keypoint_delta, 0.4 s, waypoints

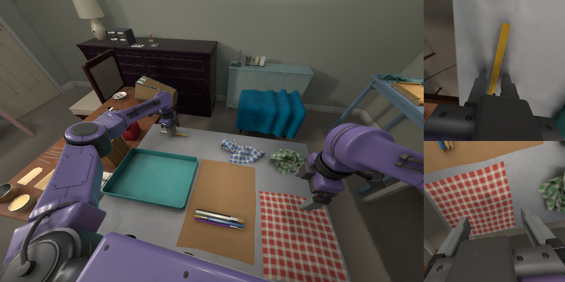R 277 418 174, 0 100 0, 23 0 97, 94. L -226 576 574, 0 100 0, -23 0 -97, 28. Base. Camera 590, 0 75 66, 100 0 0

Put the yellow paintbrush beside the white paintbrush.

L500500500501499506499499495 B500500500
